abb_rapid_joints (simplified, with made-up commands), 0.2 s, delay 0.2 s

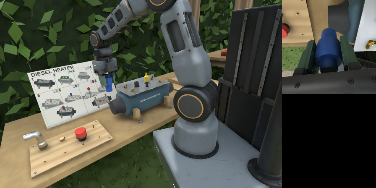R joints 51 12 104 0 64 8, 325 -323 202, 0 0 -100, -86 -52 -1, 38. Torso joints 412. Base. Camera 308 394 429, -17 -90 -40, -97 22 -8
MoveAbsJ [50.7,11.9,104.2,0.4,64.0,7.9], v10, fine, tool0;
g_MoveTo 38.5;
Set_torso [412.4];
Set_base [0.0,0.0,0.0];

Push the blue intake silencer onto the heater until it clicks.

MoveAbsJ [65.9,8.3,105.2,-0.1,66.7,-7.1], v400, fine, tool0;
g_MoveTo 0.3;
